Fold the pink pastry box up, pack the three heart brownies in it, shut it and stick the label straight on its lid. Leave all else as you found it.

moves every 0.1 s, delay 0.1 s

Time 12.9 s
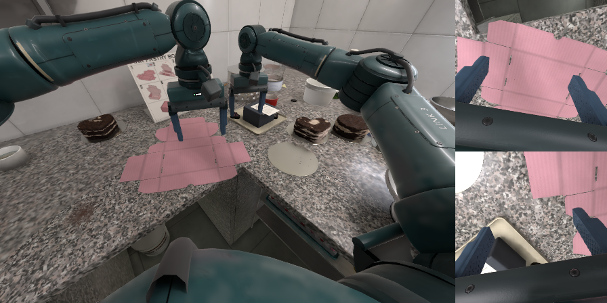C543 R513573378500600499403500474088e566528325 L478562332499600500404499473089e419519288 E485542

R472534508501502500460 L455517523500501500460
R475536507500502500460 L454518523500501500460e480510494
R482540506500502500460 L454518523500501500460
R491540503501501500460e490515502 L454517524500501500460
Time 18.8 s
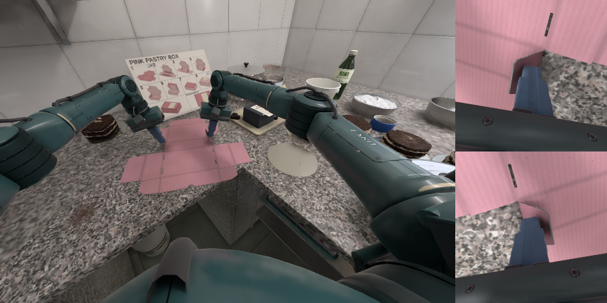C543 R480596379475597494406475479000e545543327 L436595368525597505406525479000e415544290 E485542

R481518496 L519517504
R489517498 L511517502
R494514499 L506514501
R498509500 L502508501
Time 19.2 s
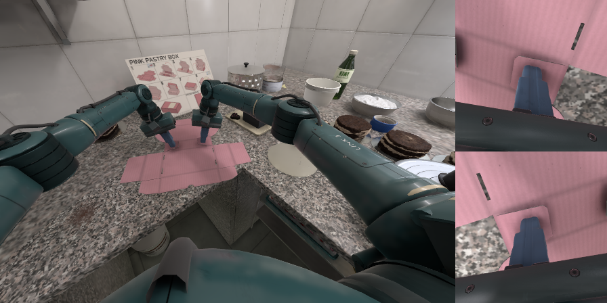C543 R473603377475597494406474479000e537547325 L443602370525597505406525478000e421547292 E485542

R499503500 L501503501
R498492500500500500500 L502492501
R498478499 L502478501
R500466500 L500466500
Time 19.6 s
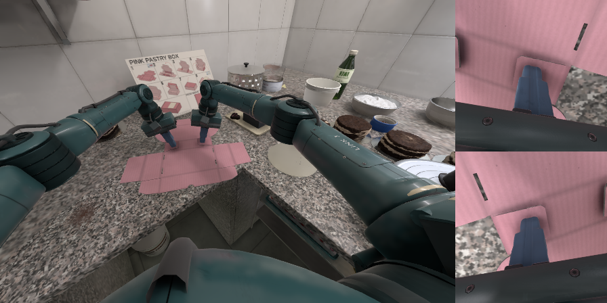C543 R472601377475597494406475479000e537547325 L444600370525597505406525479000e422547292 E485542

R503465498 L498464497
R507475489500500499500 L498475487500500501500
R512487479501500497500e532488505 L498487476499500503500e464488485
R516492472501500496500e536488503 L497491468499500504500e461487483
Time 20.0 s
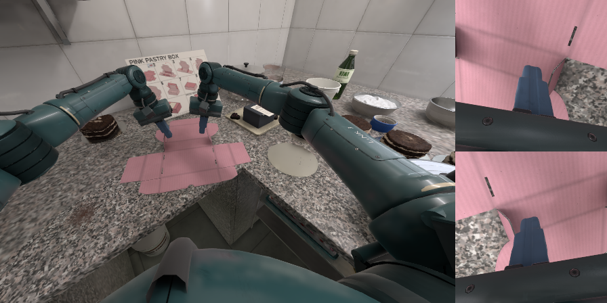C543 R475588374476597495405476478000e541541326 L443588366523597505405524479000e417541291 E485542

R520491467500500495500e537490501 L495491461498500504500e462490479
R525492464500500495500e537491499 L492492457498500505500e463492478
R530496466501500494500 L486496456499500505500e465494476
R535500469501500494500 L481499457499500505500e467496474
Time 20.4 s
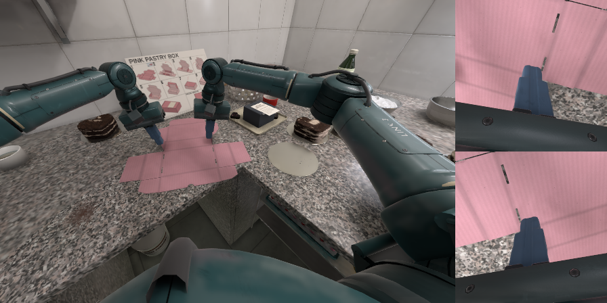C543 R484584359484599497404483478000e558535327 L441583349516599504404517478000e400536282 E485542

R538503472500500494500 L476503459498500506500e471497474
R540505475500500494500 L473506460498500506500e473499473
R540508476500500494500 L473508462498500505500e475501472
R537513478500500494500 L474513465498500505500e479503474
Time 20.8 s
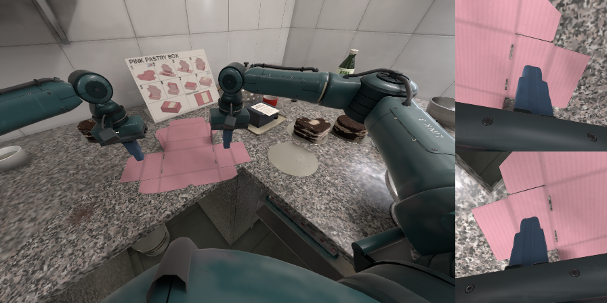C543 R501586348492600499403492478000e574533325 L430585331508600502403508478000e387535269 E485542

R526525485501500494500 L482525475498500506500e487506483
R515533491501500495500 L490533486498500505500
R507522497500500497500 L495522495
R502507500 L498507498
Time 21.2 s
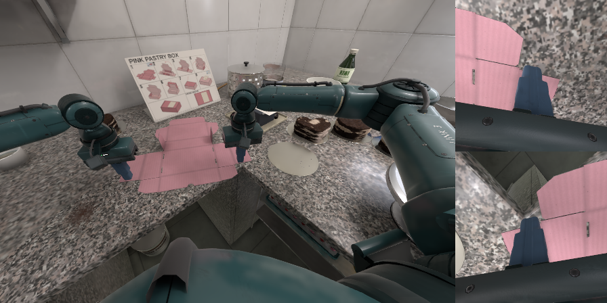C543 R511596342500600500402500478000e583536322 L424595321500600500403500478000e380537261 E485542

hold
hold
R499507501 L501508500
R499515501 L502515499
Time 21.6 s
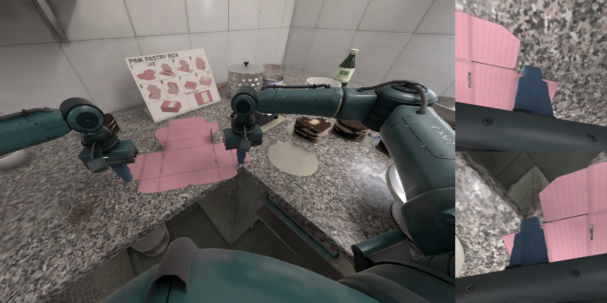C543 R511597342500600500402500478000e583537322 L423596321500600500403500477000e380538261 E485542

R500518501499499500500 L503519499
R500517500 L502517499
R499511500 L501510499
hold
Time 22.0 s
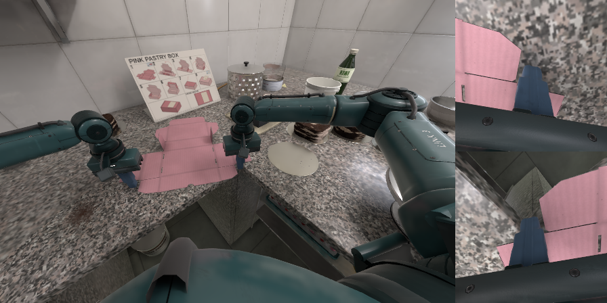C543 R511604342500600500403500477000e583540322 L424604321500600499403500478000e380541261 E485542

hold
L500501500
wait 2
R496502499 L505501501
R493501498 L509501502
R493500498 L508500502500501500500
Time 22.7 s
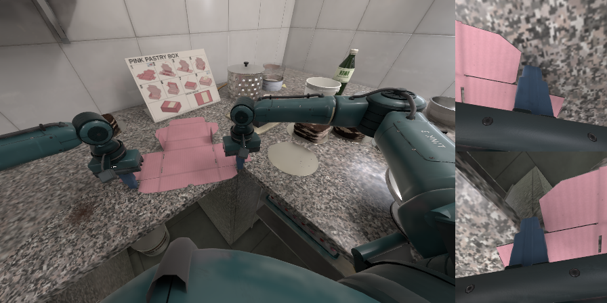C543 R511604342500600500403500478000e582541323 L425604321500600500403500477000e380541262 E485542

R496499499 L504499501
R497492499 L503492501
R495484499 L505484502
R493481499 L507481502
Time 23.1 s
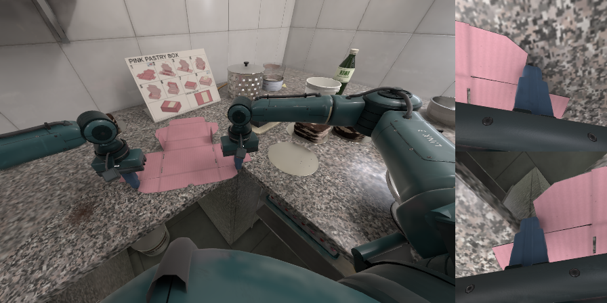C543 R509602342501600500403501478000e581539323 L426602321499600499402499478000e382540263 E485542

R491482499 L509483502
R490486498 L510486503
R492490498e496492501 L508490502
R503500500500500503500 L497501500501500498500
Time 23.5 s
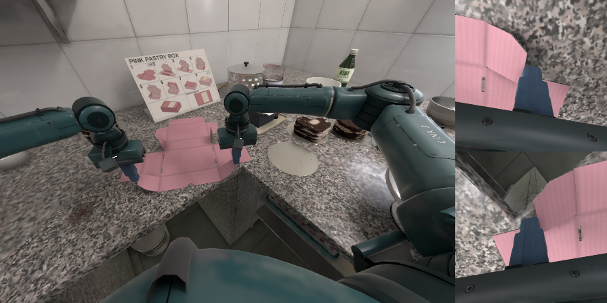C543 R507595342501600500403501478000e579537324 L429595322499600499402499478000e382538264 E485542

R514511503499500505500 L486511498502500496500
R514520503498500507500 L486519497502500493500
R506522501498500508500 L494522499502500491500
R497515499499500509500 L503516501502500491500
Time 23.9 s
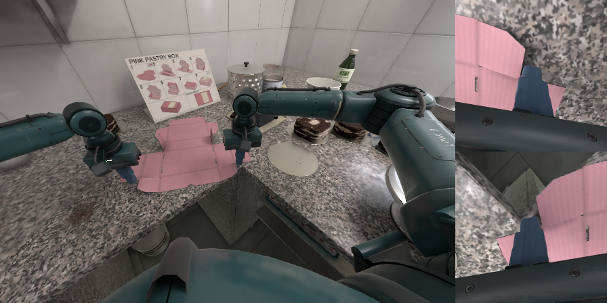C543 R510599342494600498403494478000e585540321 L425599321505600501403505478000e379541259 E485542

R491505499499500509500 L509505502502500492500e498502497
R491495498498500507500 L509495501501500493500
R492488499499500505500 L507488501501500494500
R489486498499500505500 L510486502501500495500
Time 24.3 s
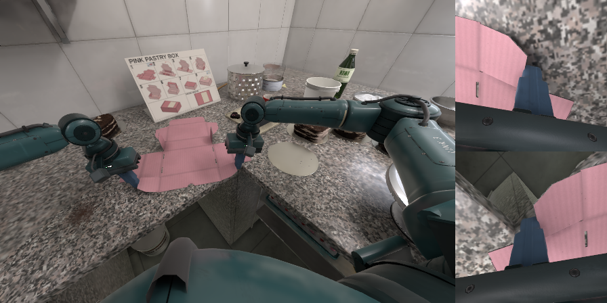C543 R508601342482598495404481478000e589543320 L428601321518598504404519478000e377542256 E485542

R486486497499500505500 L514486503501500496500
R481488496499500504500e491494505 L520488504501501496500
R476490495 L523490505500501497500
R475491495500500501500 L524492505
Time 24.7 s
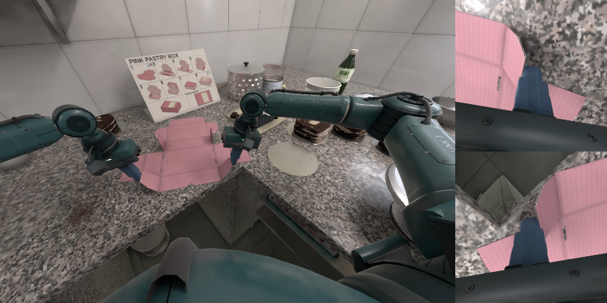C543 R503597340476597494406475478000e587542320 L433596323524597506405524479000e378542258 E485542

R474495494 L526495505
R473500494 L528500506
R472507494 L528506506
R476514495 L524513505
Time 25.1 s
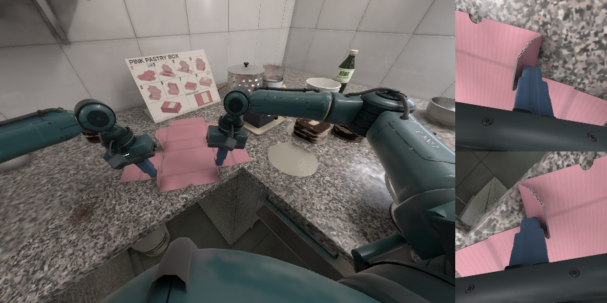C543 R491595338475597494406474478000e578541324 L444595325525597505406525479000e383541265 E485542

R482517496 L519517504
R489516498e491506502 L512517503
R494514499e495504501 L505514501
R498509500e499503500 L502508500
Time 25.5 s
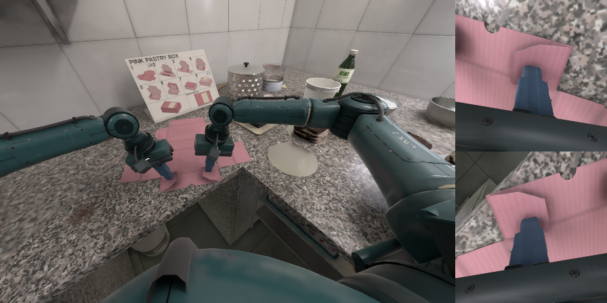C543 R483601336475597494406474478000e570544326 L453601327525597505406525479000e388545271 E485542

R499502500 L501502500
R498491500 L501491500
R498478499 L502477501
R500467500 L500466501
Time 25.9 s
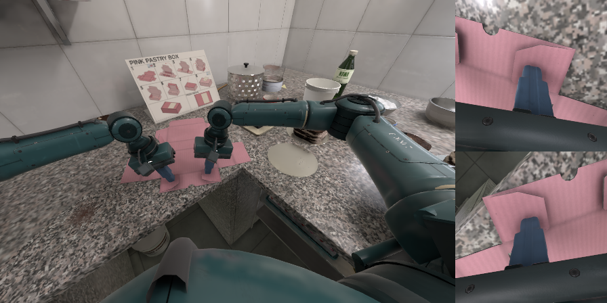C543 R482602336475597494406475478000e570545326 L453602327524597505406525479000e388545271 E485542

R502465504 L496464502
R506472522500500497500 L485473518499500503500
R512482540501500495500e492486501 L472484534499500506500e511486509
R524491544501500494500 L461491532499500506500
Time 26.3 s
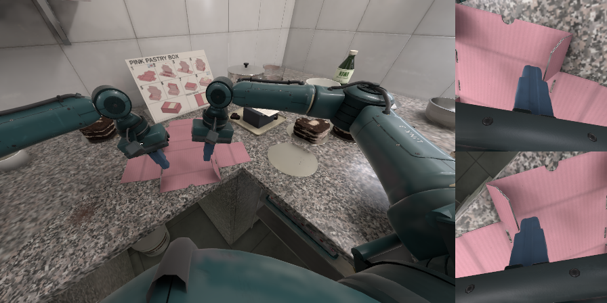C543 R483588340477597494405476478000e569539326 L451588331523597505405524479000e389539272 E485542

R537495537502500493500 L452494521499500507500
R546499527502500493500 L447499508499500507500
R551504521502500493500 L444505499499500507500
R552508519502500493500e526499492 L444508496498500507500e486499485
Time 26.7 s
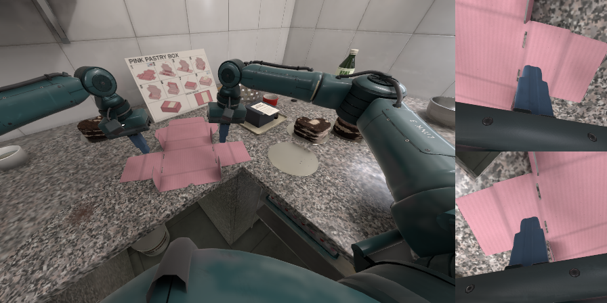C543 R498584356486599496404486477000e573535325 L431584340514599503403514478000e389535272 E485542

R549512517501500493500e523499492 L446511496498500507500e489499488
R543523516501500493500 L453523497499500507500
R534532513502500493500 L463533498499500507500
R518523507 L480524499
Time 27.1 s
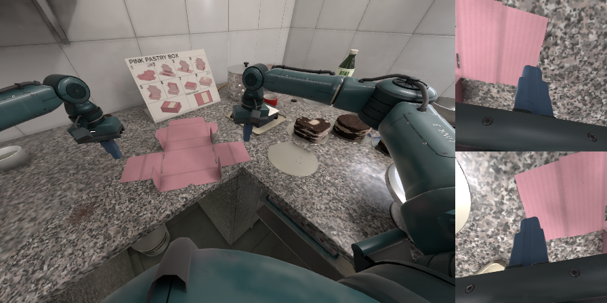C543 R521593365498600499403498477000e584538322 L405592338503600500402503478000e384538266 E485542

R506508502 L494508500500500502500
R500500500
hold
R499502500 L500501500
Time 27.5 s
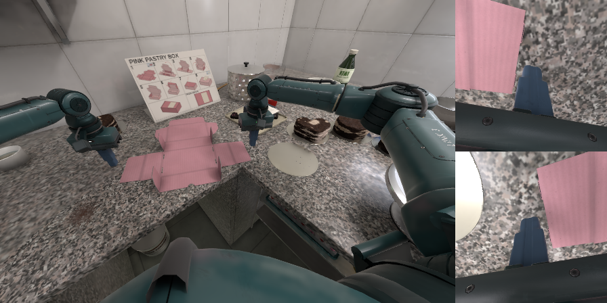C543 R524597366500600500403500477000e584538322 L402596338500600500402500478000e383539266 E485542

R499508501 L500508499500499500500
R499515502 L501515498
R499519504 L501519499500499500500
R499518503500499500500 L501518499500499499500
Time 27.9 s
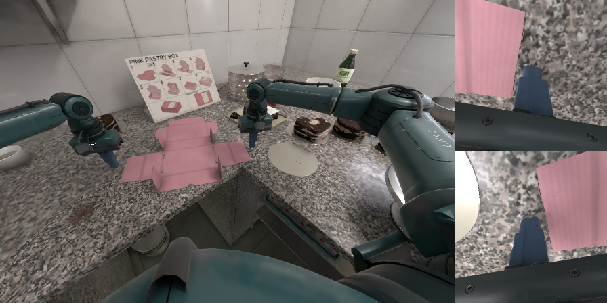C543 R524600367500600500403500477000e584540322 L402600337500600500403499477000e383540265 E485542

R499511502 L501511499
hold
hold
R494502499 L506502501
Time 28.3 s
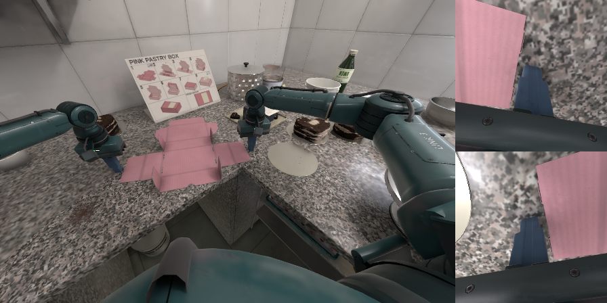C543 R523604368500600500403500477000e583542323 L403604337500600500403500477000e383543266 E485542

R489501498 L510501502
R490501498 L510500502500500500500
R495499499 L505499501
R497492499 L504492501
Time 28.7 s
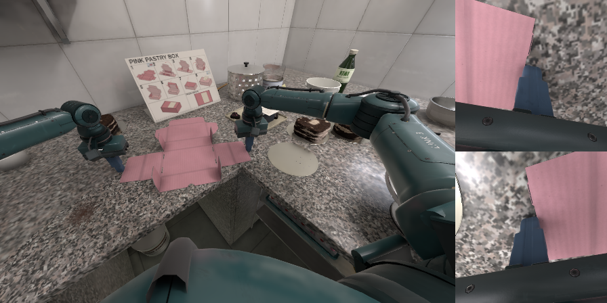C543 R521604367500600500403500477000e581542323 L405604337499600500403499476000e384543266 E485542

R495484499 L505483502e502490502
R492479498 L508479502e502489502
R489479497e494488502 L511480502e503491503
R489483497 L512484503e504492504
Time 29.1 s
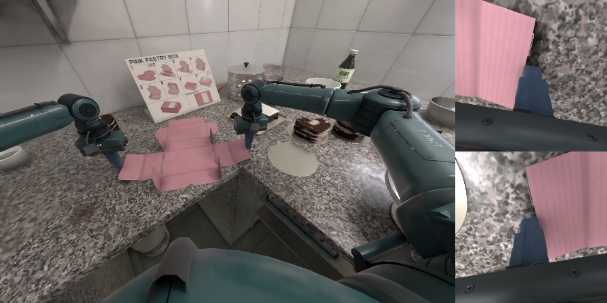C543 R520599367501600500403501477000e580540323 L406598338499600500403499476000e384540267 E485542

R491485497 L510485503
R500484499 L501484501
R508480502 L493479499
R506478501 L498476499
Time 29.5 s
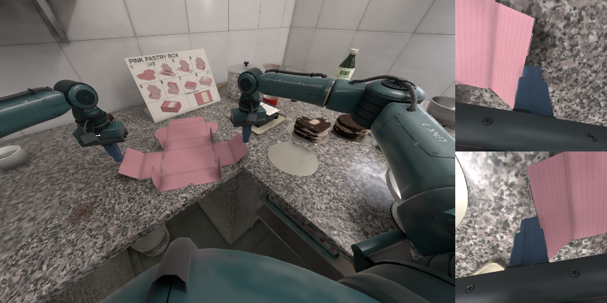C543 R518591366500600500403500476000e579536323 L408591338499600500403499476000e385536267 E485542

R499480500 L508476502
R498489500 L509485502
R499497500 L503495501
hold
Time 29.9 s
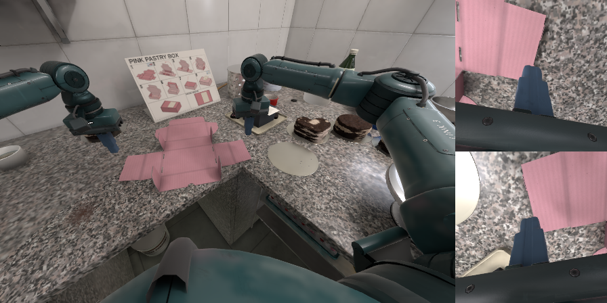C543 R519584366500600500403500476000e580533323 L410582339500600500403500476000e386532268 E485542

hold
R496503480499500500500 L520501504500500500540
R492506460498500501500e514501495 L540502509500500500540
R492507453497500502500e515499494 L547503510500500500540
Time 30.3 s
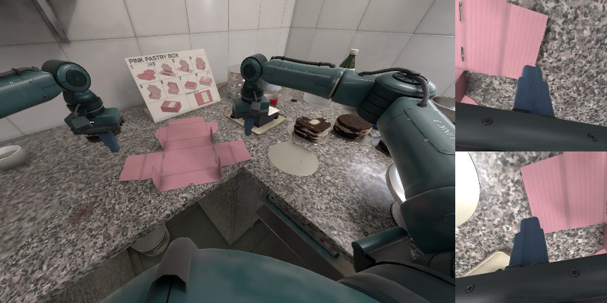C543 R518584363500600499403500476000e581533323 L413582339500600500403500476003e388532269 E485542

R491507452497501503500 L546504510500500500540
R489507452497501503500 L545509509500500500540e524501520
R488508454497500503500 L544513509500500499540e524501518
R482510458497500502500 L542516508500500499533e524505517
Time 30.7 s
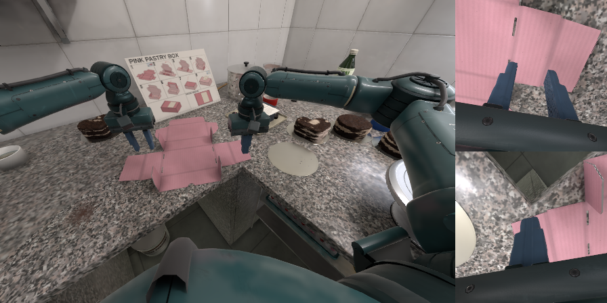C543 R513588339496600496403495477000e587534320 L436585345500600500403500476043e400533281 E485542

R474513463497500502500 L542520507
R465516473497500502500 L541522507
R462516484497500502500 L537523506
R474511494498500502500 L523524503
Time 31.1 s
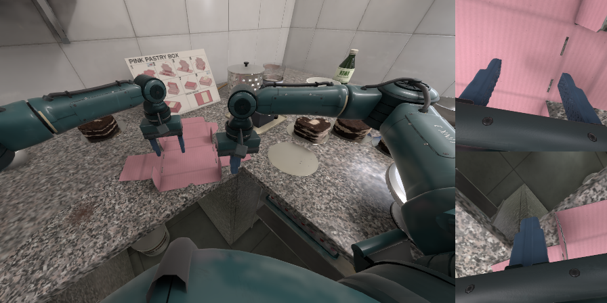C543 R501594325493599492403491477000e577538324 L454594348500600500403500476072e412538289 E485542

R491504503 L507525500
R499500506 L500520500
R499499505 L500514500
R498494507 L500507500
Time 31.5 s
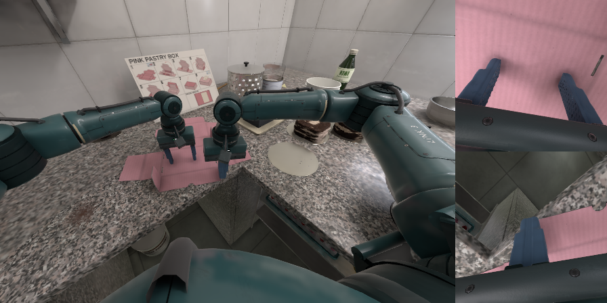C543 R496595326492599490403490478000e575538325 L458603349500600500403500476072e413542289 E485542

R498490511
R497489514
R497489515
R497490516
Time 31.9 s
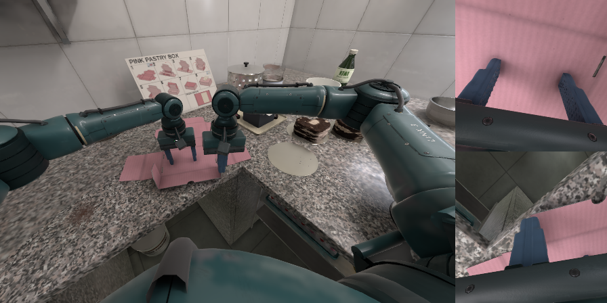C543 R495592329492599490403490477000e574537325 L457603349499600500403499476072e414542290 E485542

R496492518
R496495519
R496498520e493494501
R496501520e493496501
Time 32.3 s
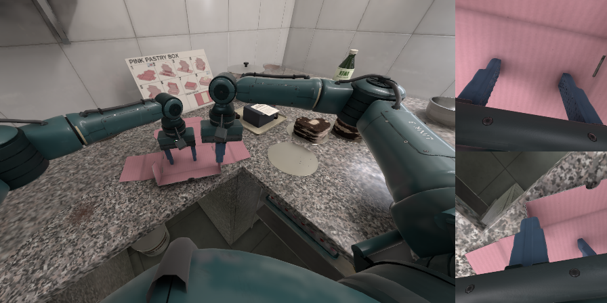C543 R493587336492599490403489477000e571536326 L457603350499600500403499476072e414542290 E485542

R497504520
R497507518
R497510516
R498511513
